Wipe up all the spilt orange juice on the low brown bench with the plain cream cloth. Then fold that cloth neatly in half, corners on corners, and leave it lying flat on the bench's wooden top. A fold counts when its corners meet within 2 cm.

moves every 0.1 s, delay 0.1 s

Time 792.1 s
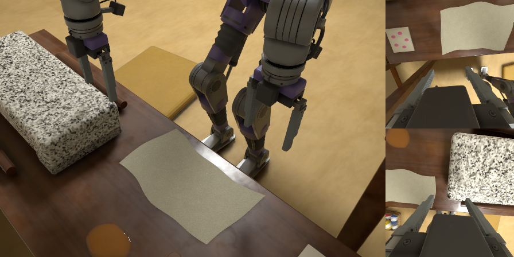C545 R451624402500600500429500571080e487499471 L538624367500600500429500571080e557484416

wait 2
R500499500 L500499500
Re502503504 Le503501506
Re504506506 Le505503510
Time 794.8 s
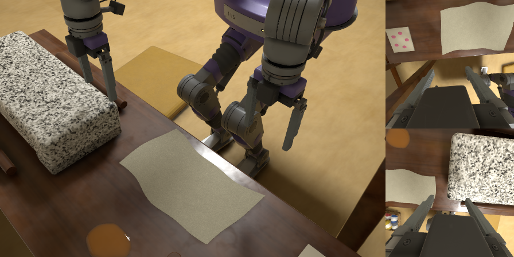C545 R451624402500600500429500571080e495520486 L538624367500600500429500571080e569503443

hold
hold
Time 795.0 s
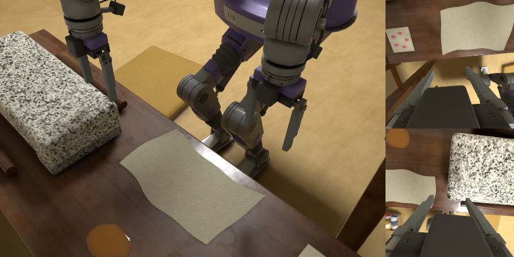C545 R451624402500600500429500571080e495520486 L538624367500600500429500570080e569502443

L492506501
L483512501
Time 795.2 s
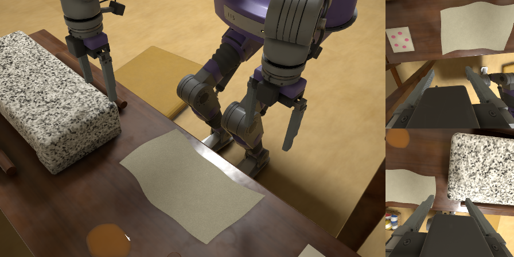C545 R451624402500600500429500571080e495520486 L537625367500600500429500571080e568503443

L473519501
L465524502
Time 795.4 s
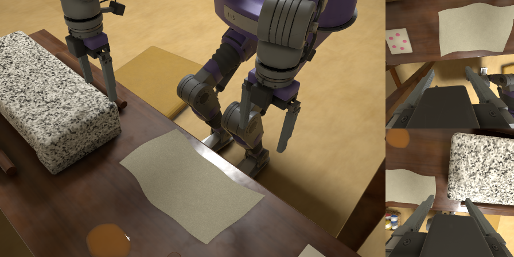C545 R451624402500600500429500571080e495520486 L531629367500600500429500571080e566505440

L460527503
L459528503
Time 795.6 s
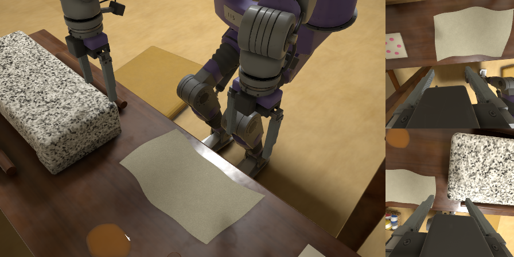C545 R451624402500600500429500571080e495520486 L525633368500600500429500571080e561509436

L458528502
L459529502
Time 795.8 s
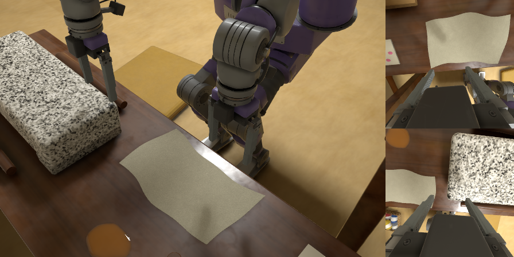C545 R451624402500600500429500571080e495520486 L516639368500600500429500571080e556514432

L461529503
L465530503
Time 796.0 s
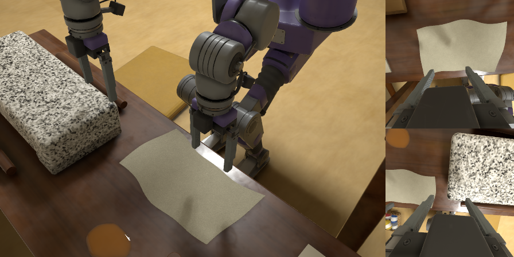C545 R451624402500600500429500571080e495520486 L507646369500600500429500571080e551519429

L475532502
L484533501
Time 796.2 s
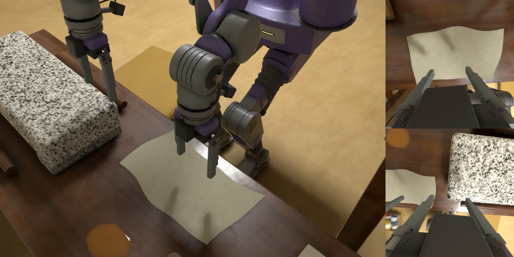C545 R451624402500600500429500571080e495520486 L500652370500600500429500571080e547524427

L493527500
L498520500
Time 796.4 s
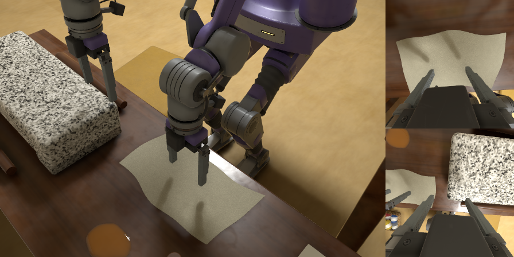C545 R451624402500600500429500571080e495520486 L498659370500600500429500571080e544529424

L500515500
L500512500
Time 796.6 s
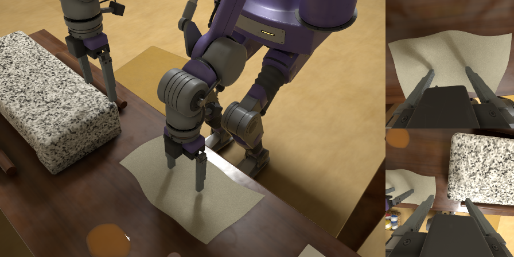C545 R451624402500600500429500571080e495520486 L498664370500600500429500571080e543531423

L500507500
hold
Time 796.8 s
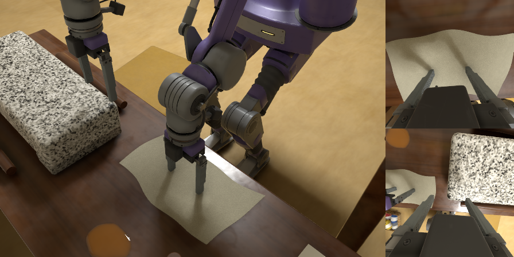C545 R451624402500600500429500571080e495520486 L498664370500600500429500571080e543531423

hold
L491505495
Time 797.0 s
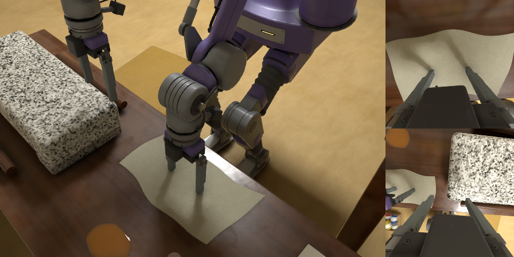C545 R451624402500600500429500571080e495520486 L498664370500600500429500570080e543531423

L482503489
L473503483498500502500
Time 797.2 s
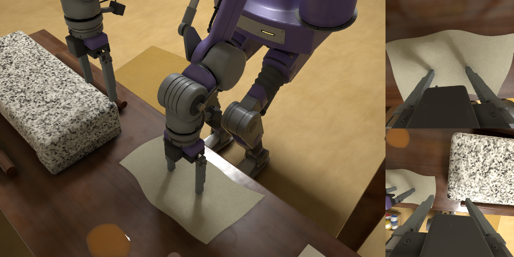C545 R451624402500600500429500571080e495520486 L495664368500600500429500570080e542533422

L469503480496500504500
L467503479495500505500
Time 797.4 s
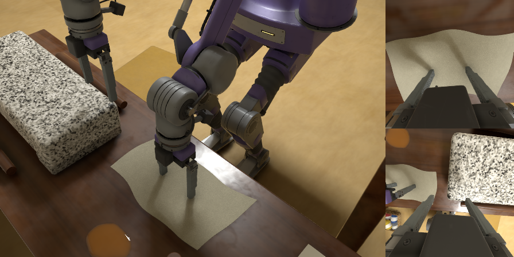C545 R451624402500600500429500571080e495520486 L490664365499600499429500570080e540536422

L466503478494500506500
L465503478493500507500
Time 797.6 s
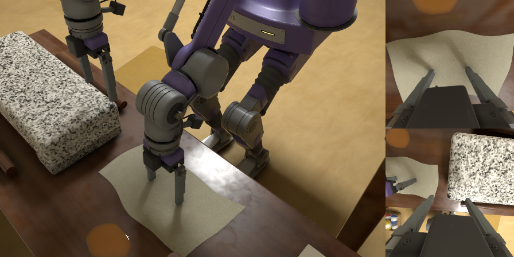C545 R451624402500600500429500571080e495520486 L483664360496600495429500570080e538539421

L466503478493500507500
L468503478494500506500
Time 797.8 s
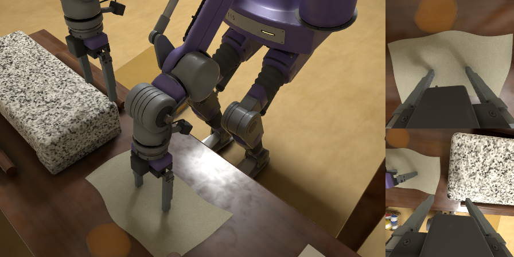C545 R451624402500600500429500571080e495520486 L476663356491599491429500570080e537542421

L470503477495500505500
L472504476496500504500
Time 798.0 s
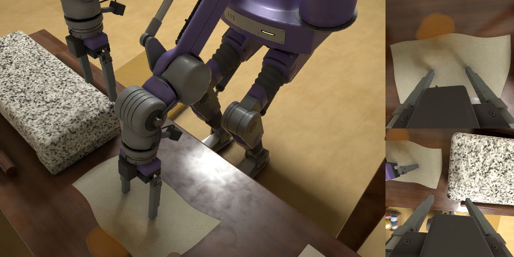C545 R451624402500600500429500571080e495520486 L469663351487598487429500570080e535546420

L474504476
L475504476
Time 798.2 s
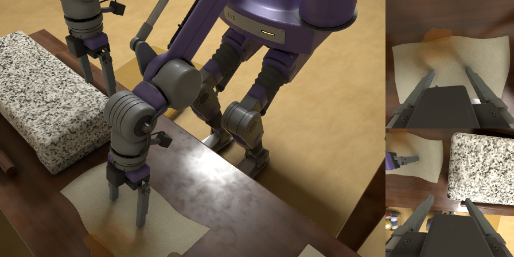C545 R451624402500600500429500571080e495520486 L464663347485598485429500570080e534551419

L476504476499500501500
L480504476
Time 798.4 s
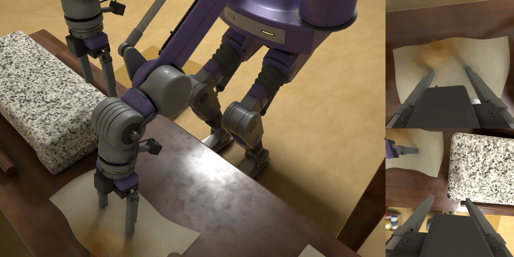C545 R451624402500600500429500571080e495520486 L459663342485598485429500570080e532559417

L486504477
L500504484
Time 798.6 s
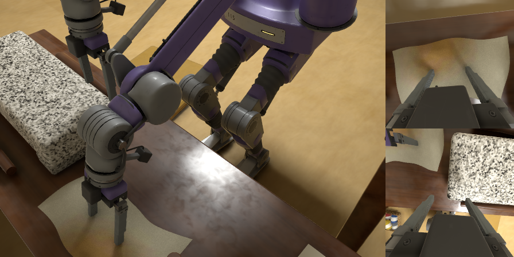C545 R451624402500600500429500571080e495520486 L455663337485598485429500570080e532566416

L512504494
L520504504
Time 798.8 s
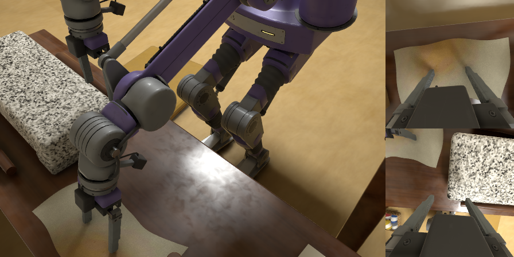C545 R451624402500600500429500571080e495520486 L456663335485598485429500570080e533565415

L522504513
L518504519500500500500
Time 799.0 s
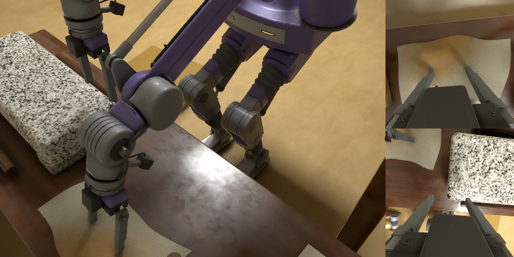C545 R451624402500600500429500571080e495520486 L460663336484597484429500571080e534557416

L511504521
L498504513
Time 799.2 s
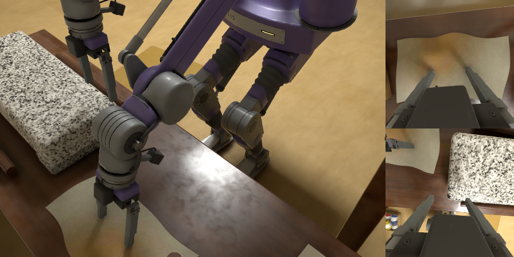C545 R451624402500600500429500571080e495520486 L463663340484597483429500571080e535552417

L486504502
L479504491
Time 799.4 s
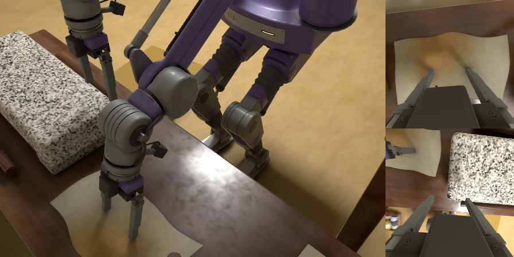C545 R451624402500600500429500571080e495520486 L462663342484597483429500570080e534554418

L478504484
L484504480
